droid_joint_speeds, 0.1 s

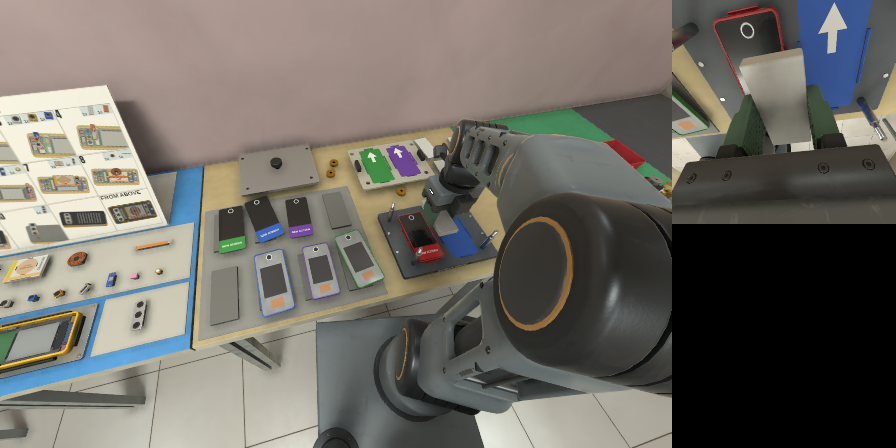R joints 18 -8 127 0 61 -29, 351 -96 90, 0 0 -100, 18 -98 0, 42. Torso joints 385. Base. Head -4 54. Camera 12 161 548, 58 -4 -81, -7 -100 0

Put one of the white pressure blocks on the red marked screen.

[-0.21, 0.05, 0.36, 0.00, -0.41, 0.21, 0.62, 0.000, 0.000, 0.000, 0.00, 0.00, 0.00]
